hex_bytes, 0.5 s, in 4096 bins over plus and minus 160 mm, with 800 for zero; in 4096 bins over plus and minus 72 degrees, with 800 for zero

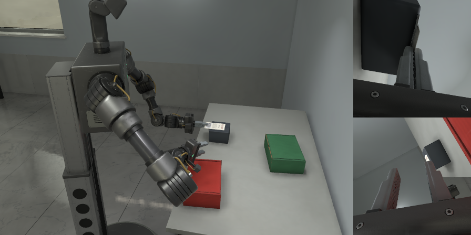R 110 765 1176, 67 23 71, -30 95 -3, 36. L 154 859 1563, 97 0 -23, 0 -100 0, 1. Base. Camera 935, -1 46 89, 100 2 0

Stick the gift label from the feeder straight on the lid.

8F584D6FA71E8108DFBE67FB8B375C800800800FFF801800801
